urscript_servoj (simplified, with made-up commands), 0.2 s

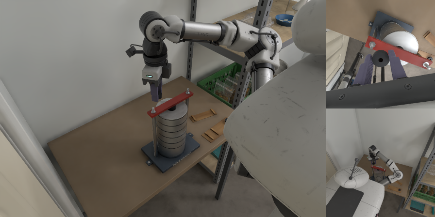R joints 56 110 -61 118 -57 104 -145, 588 59 336, -1 0 -100, 59 -81 -1, 31. Torso joints 676. Base. Camera 116 394 809, 58 -44 -68, -62 -79 -2
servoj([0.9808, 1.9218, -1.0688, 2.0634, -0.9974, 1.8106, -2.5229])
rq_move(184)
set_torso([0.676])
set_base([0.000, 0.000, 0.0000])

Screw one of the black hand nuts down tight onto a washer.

servoj([0.9015, 1.9130, -1.0866, 2.0462, -1.0188, 1.8119, -2.5824])
rq_move(255)
set_base([0.000, 0.000, 0.0001])
